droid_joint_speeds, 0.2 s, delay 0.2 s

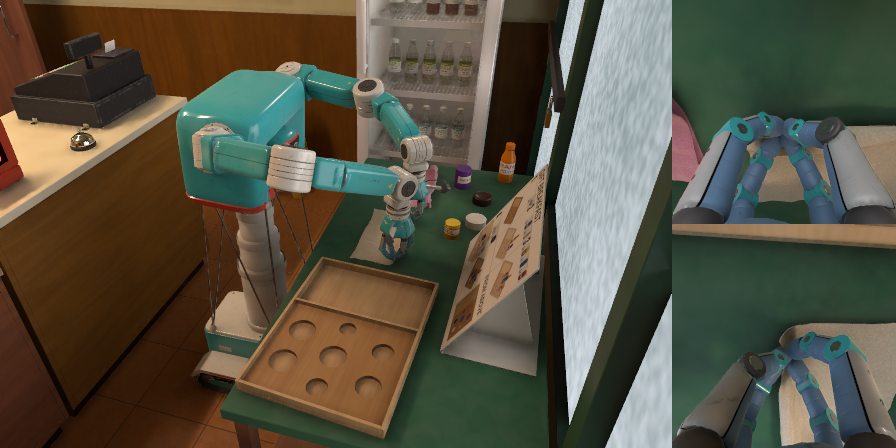R joints 97 54 -102 88 104 -67 -84, 524 -243 20, 0 -1 -100, -68 73 -1, 0, tips 0 0 123, 12 0 119, 0 12 123, -11 0 119. L joints 100 5 -90 43 -75 79 10, 532 -50 21, 0 0 -100, 69 -73 -1, 3, tips 0 7 122, 8 0 122, 0 -10 121, -4 0 122. Torso joints 348. Base. Camera 710 -1319 841, -26 79 -55, 96 29 -3

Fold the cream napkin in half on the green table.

[0.00, 0.00, 0.01, -0.02, 0.01, -0.01, -0.02, 1.00, 0.000, 0.000, 0.000, 0.000, 0.000, 0.000, 0.000, 0.000, 0.000, 0.000, 0.000, 0.000, -0.01, -0.01, 0.00, -0.04, 0.01, 0.01, -0.02, 1.00, 0.000, 0.000, 0.000, 0.000, 0.000, 0.000, 0.000, 0.000, 0.000, 0.000, 0.000, 0.000, 0.000, 0.000, 0.000, 0.00]
